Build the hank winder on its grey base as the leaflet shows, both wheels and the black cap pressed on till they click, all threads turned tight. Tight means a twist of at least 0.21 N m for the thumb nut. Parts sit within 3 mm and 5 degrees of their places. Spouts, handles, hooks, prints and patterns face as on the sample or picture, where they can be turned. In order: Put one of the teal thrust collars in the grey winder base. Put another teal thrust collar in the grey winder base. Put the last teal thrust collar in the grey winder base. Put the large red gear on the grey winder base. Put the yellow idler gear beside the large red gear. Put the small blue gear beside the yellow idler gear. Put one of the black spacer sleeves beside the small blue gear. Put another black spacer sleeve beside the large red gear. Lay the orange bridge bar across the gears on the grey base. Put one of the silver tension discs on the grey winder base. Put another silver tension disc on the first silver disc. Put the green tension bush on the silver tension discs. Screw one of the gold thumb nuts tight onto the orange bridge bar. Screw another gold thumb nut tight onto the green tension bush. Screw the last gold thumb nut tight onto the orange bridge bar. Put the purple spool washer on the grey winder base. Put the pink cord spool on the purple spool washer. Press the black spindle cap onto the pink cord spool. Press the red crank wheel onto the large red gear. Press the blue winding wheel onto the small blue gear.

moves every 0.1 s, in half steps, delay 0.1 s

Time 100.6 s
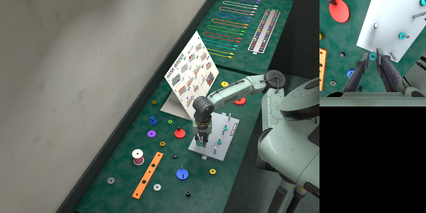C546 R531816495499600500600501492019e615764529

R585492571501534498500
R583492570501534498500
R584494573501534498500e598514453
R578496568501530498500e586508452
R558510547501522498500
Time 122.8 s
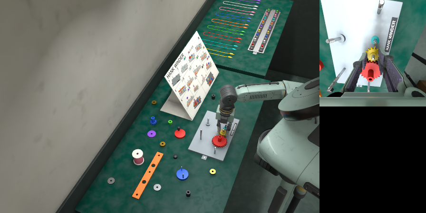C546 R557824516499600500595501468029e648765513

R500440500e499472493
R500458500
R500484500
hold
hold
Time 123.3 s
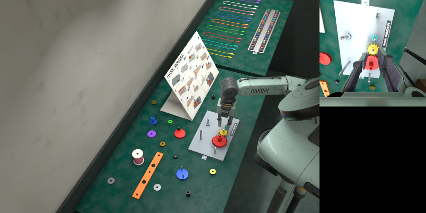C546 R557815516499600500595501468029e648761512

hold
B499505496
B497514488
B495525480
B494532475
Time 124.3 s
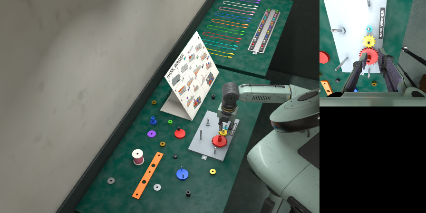C546 R558815508499600500591501458029e647761493

hold
hold
hold
hold
hold
R490484502
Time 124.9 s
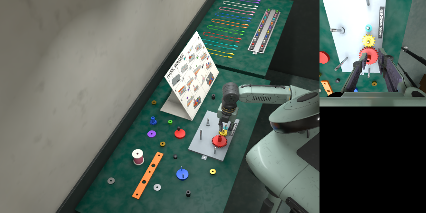C546 R558815508499600500591501458029e647761493

R479468504
R452464506500496500500
R425470507500492500507e429472548
R401480508500488500500e406468558
R390488508500486500500e392474558
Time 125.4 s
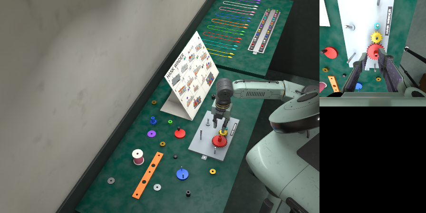C546 R546808509499600500592501461034e633755503

R386494512500484500500e388484554
R386498519500484500500e388492548
R387504526502484501500e389500542
R389508531502486501500e393504532
R392510539502486501500e391510525
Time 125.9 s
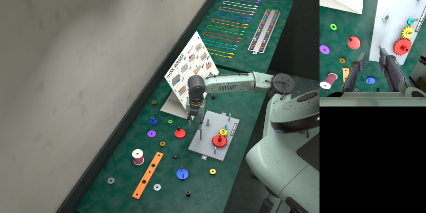C546 R516807514500600500597500474036e603753515

R393510546502486501500e396514519
R399514553501484503500e403520513
R403516559501484503500e403522509
R406518567502484501500e403524502
R409520570502486501500e402524495
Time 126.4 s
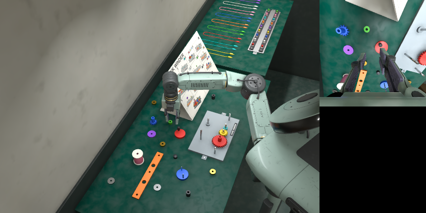C546 R489810527500600499599499488036e576757518

R408524574502486501500e396530488
R414528570502486501500e397530482
R439534550504488502500
R469538528
R488528512
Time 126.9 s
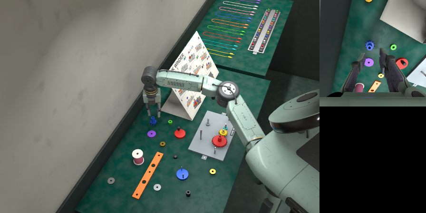C546 R469817542501600500600499499036e554764514

R498518506
hold
hold
hold
R500512500
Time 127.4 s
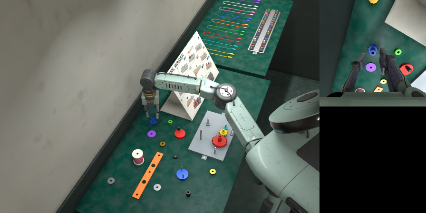C546 R469820543500600501600500499036e554766515

R499524502
R499538502498498499500
R501542503498498499489
R500532500500500500500
R500516500
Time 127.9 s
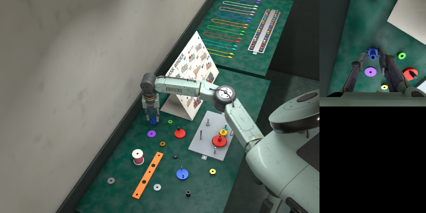C546 R468828543500600500600500500031e554770516

R500506500
Re503494499
hold
R500498500500500500475
hold
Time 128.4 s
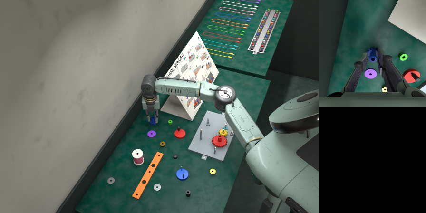C546 R468829543500600500600500500024e555770516

hold
hold
hold
hold
hold
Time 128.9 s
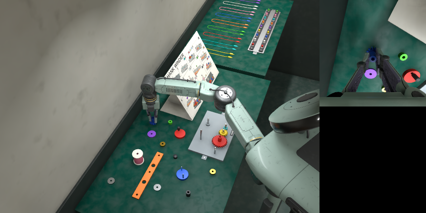C546 R468829543500600500600500500015e555770516

hold
hold
hold
R502486496
R507472488
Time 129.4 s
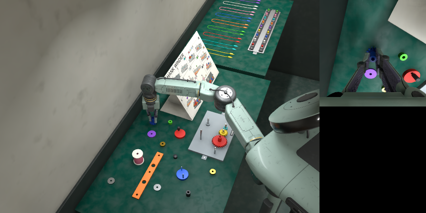C546 R469828543500600500600500500015e555770516

R525466467500502500500
R545470450500504500500e562474513
R566468441500506500500e581468515
R580466445498508499500e589468512
R589464455498508499500e593472507
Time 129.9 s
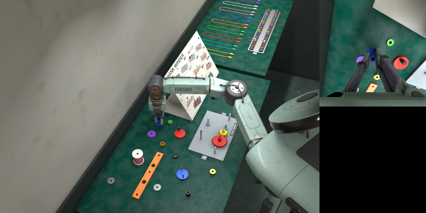C546 R481820531499600501600501496015e571762518

R596466465496508498500e597474502
R601468473496508498500e599476497
R604470479498510499500e602478491
R606474486499508497500e602482485
R606476491499508497500e602488480
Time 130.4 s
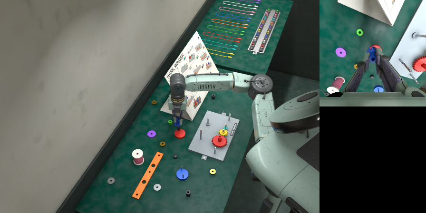C546 R507812525499600501599501488015e597756517

R606480495498506499500e600492475
R606484497498506499500e599496471
R607490500498506499500e597500465
R608494502e598504459
R611500504499504497500e596510454
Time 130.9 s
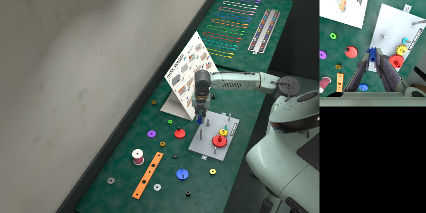C546 R535808524499600501599501483015e624756508

R610504503499504497500e591514450
R609508505498504499500e591522445
R599512507e579524447
R569522507e553520462
R537530505501502498500
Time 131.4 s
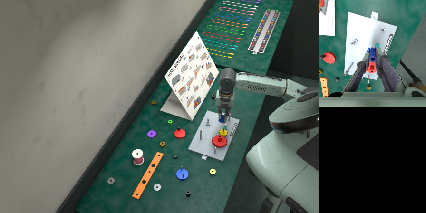C546 R560811525499600500598501481015e645761495

R512526503
R504516500
R500508500
R500502500
hold
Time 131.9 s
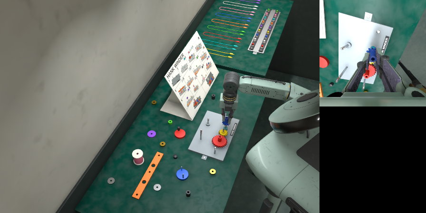C546 R562815525500600500598500480015e646763495

hold
R500502500
R498506499
R498510499
R500514500
R500520500
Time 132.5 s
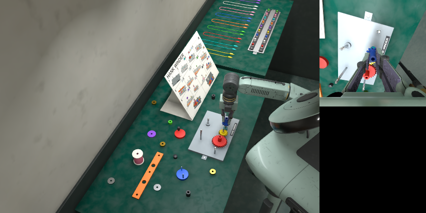C546 R562817525500600501598500480015e646764495

R500526500
R500528500
R500526500
R500520500
R500514500e503502499
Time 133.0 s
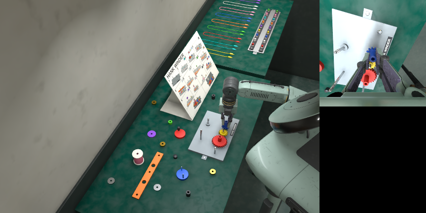C546 R562823525500600501598500480015e647768496

Re500500500
hold
hold
R500500500499498502514
hold
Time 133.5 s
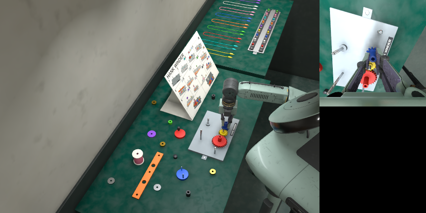C546 R562824525500600500598500480016e647768496

R500500500500500500500
hold
hold
hold
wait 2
R500480500
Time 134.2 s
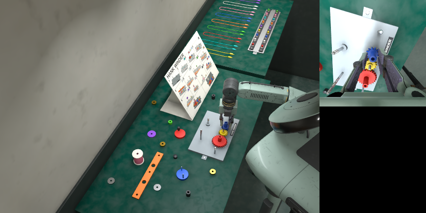C546 R562824525500600500598500480029e647768496

R499460506e494476499
R496448531500502500500e482468507
R490450559500506500509
R486462590500508500500
R483480606500508500500e449492539
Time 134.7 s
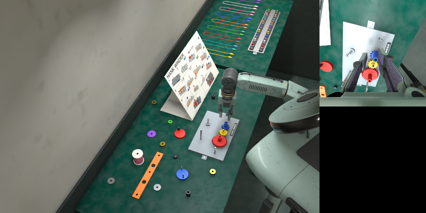C546 R560813537500600500597500477033e642763499

R482496614500508500500e443498543
R482506618500508500500e437504545
R482514618501508498500e434510543
R482520618503508499500e430514542
R482526614503508499500e427516538
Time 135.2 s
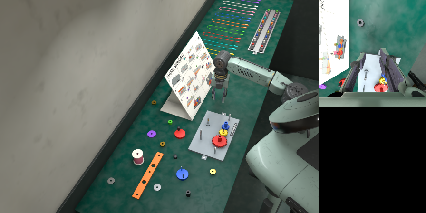C546 R555814567500600499595500470038e624764511

R484532608502508501500e426520536
R489538578503506499500
R495542542504504500500
R499532517
R499520506
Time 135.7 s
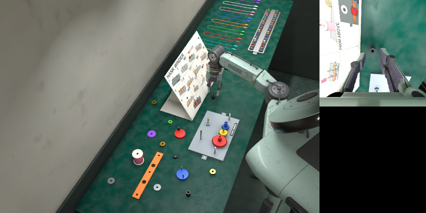C546 R553822583500600499594500466038e613769517

hold
hold
hold
R500508500
R500520500
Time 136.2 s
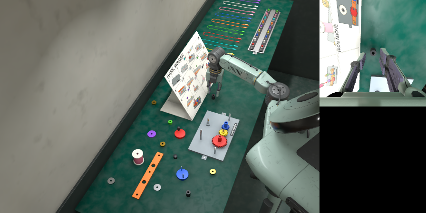C546 R552824584500600500594500466038e613770517

R500534500
R500540500500500500489
R500530500
R500516500
hold
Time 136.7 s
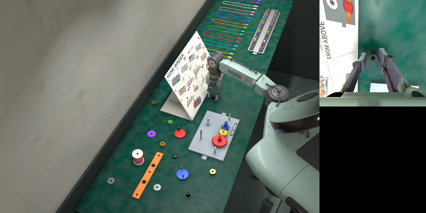C546 R552831584500600500594500466027e613774517

hold
R500500500500500500473
hold
hold
hold
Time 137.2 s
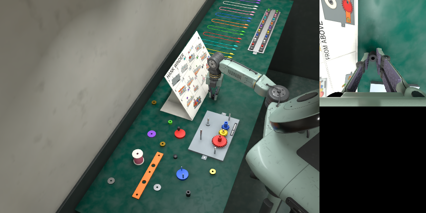C546 R553832584500600500594500466018e614775517

hold
hold
hold
hold
hold
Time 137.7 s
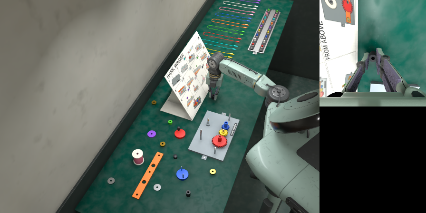C546 R552832584500600500594500466017e614775517

hold
R502482496e501482498
R505466487
R514454462500502500500
R524454434500504500500
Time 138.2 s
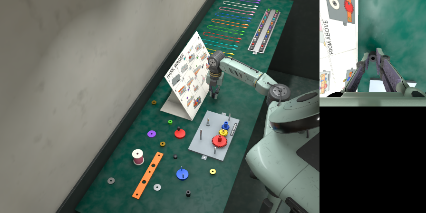C546 R554826580500600500594500465017e617771515

R532454414498506499500e576472460
R535454402497506501500e575470456
R537456398497506501500e572472453
R538458395497506501500e573474446
R539462393496506500500e570476443
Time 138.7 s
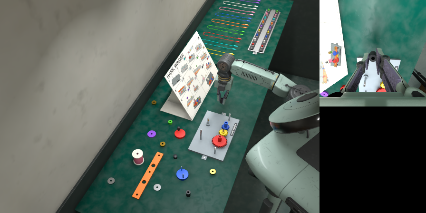C546 R562814556499600501592501460017e636763503

R537470398496506498500e560482447
R527492427e542494462
R515516459498502499500
R504522484497502501500
R501516494
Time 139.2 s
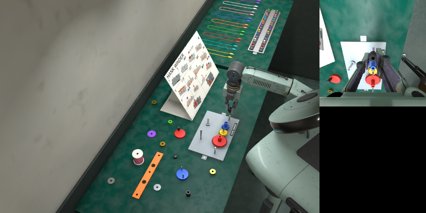C546 R568813540500600500591501458017e646762495

hold
R500504500
hold
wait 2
R500502500
R502506501
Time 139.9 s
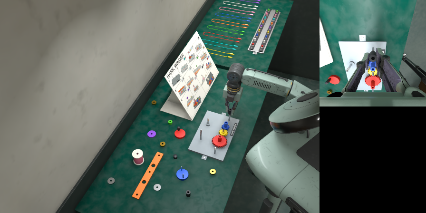C546 R568814539499600500590501457017e647763495

R502510501
R500510500
R500512500
R500512500
R500512500
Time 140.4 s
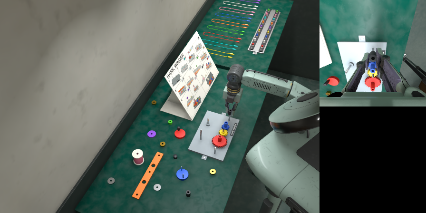C546 R568817540499600500590500457017e647765495

R498512499
R500512500
R500512500
R500510500
R500512500e497498501
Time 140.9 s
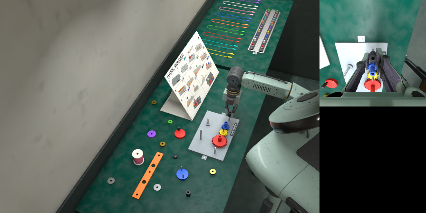C546 R568820539499600500590501457017e647767495

R500512500
R500512500
R500512500
R500512500
R500512500
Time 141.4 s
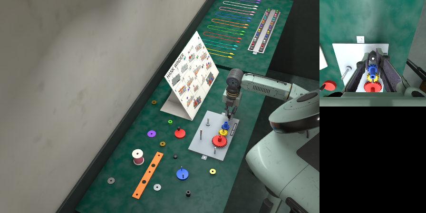C546 R568823539499600500590501457017e647767495

R500512500
R500512500
R500512500
R500512500
R500510500
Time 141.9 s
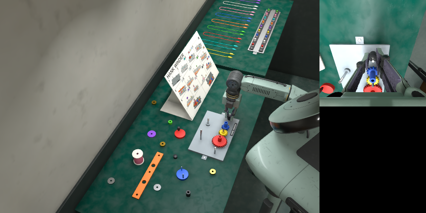C546 R568826540499600500590501457017e647769495

R500510500
R500510500
hold
hold
hold
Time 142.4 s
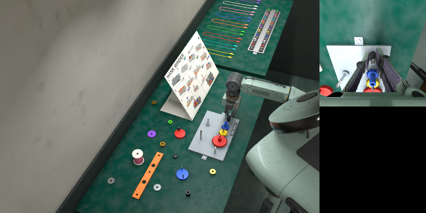C546 R568829540499600500590501457017e648770496

R500500500500500500514
hold
hold
hold
hold
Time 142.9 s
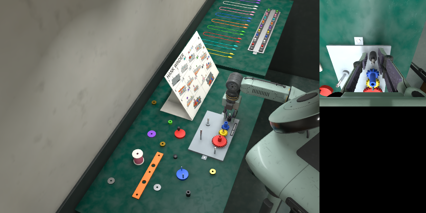C546 R568829540499600500590501457031e648770496

hold
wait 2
R500482500
R498462495e497474497
R490446478
R477442457500500500507
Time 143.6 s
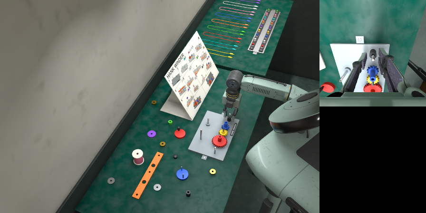C546 R567822538499600500590501457031e647766495

R462446436
R454458419e486466503
R448468408e481464505
R447478406e476468509
R446486407498500499500e470472515
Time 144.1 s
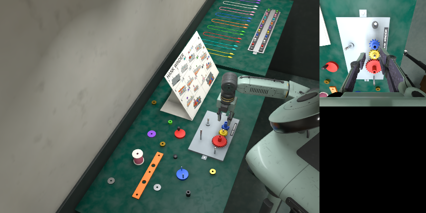C546 R556811517500600501590501457038e644758496

R445488405e464470519
R444492402e458470521
R445494405e451476527
R447498406e441502542
R444500402e428500546
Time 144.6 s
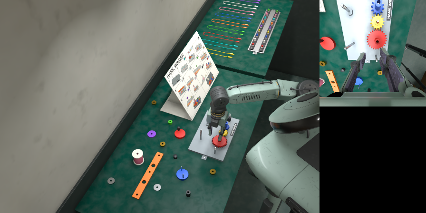C546 R542809492500600501590500457038e631752503

R445504405e417504547
R446504407e404504546
R445506405e393498541
R445508405e382500537
R446510403e373500528
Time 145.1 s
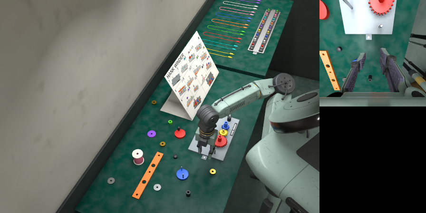C546 R528811468500600501590500457038e606751513

R444512402e359512525
R446514407e361510510
R446518407e356520502
R447526410e362514487
R452532414e375502473
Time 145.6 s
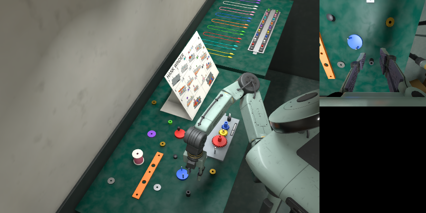C546 R513815443500600500590500457038e568753515

R468538443e419498476
R484540471
R494530493
R500518500
hold
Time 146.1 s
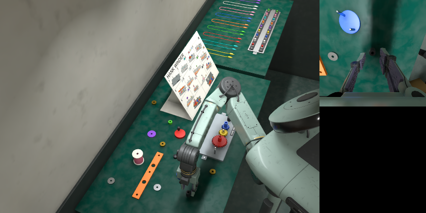C546 R509823435500600500590500457038e556754512

R499502502
hold
hold
R500510500
R500520500
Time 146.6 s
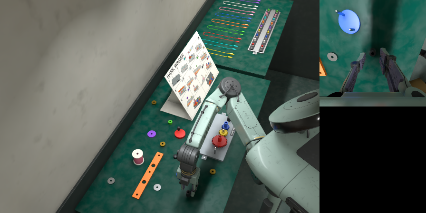C546 R509824435500600500590500457038e556755512

R497532501
R497538501500500500489
R498528499
R498516499
hold
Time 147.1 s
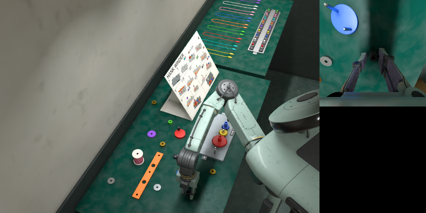C546 R508831435500600500590500457027e554758513

hold
hold
R500500500500500500473
hold
hold
hold
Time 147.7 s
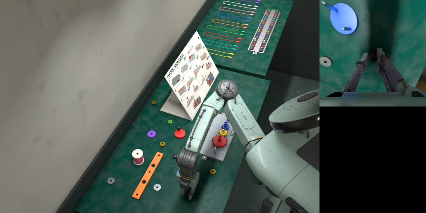C546 R508832435500600500590500457018e554758513

hold
hold
hold
hold
hold
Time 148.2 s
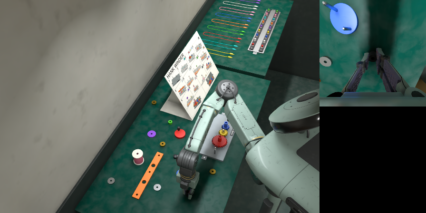C546 R508832435500600500590500457017e554758513

hold
R503484503e511488500
R507468509e522480500
R522462531
R536466552
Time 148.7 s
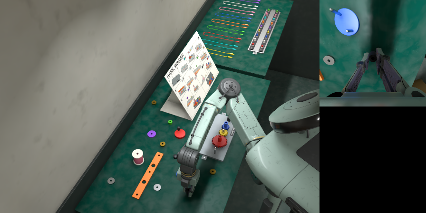C546 R510826438500600500590500457017e559756514

R548466571
R554466577e625510523
R555468580e629512514
R554470582e626520506
R556472583e623528498
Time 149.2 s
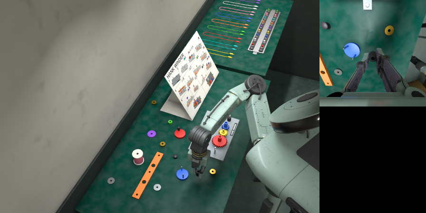C546 R524818458499600499590500457017e591760519

R558474583e620528488
R557474585e617528480
R555474584e604530475
R555478584e603510463
R556484583e600494454
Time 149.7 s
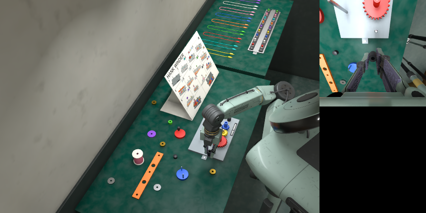C546 R538811479499600499590500457017e621767513

R540502558e567498465
R520520530e532514486
R506524511e510514498
R501516503e502508501
R500508500e500502500
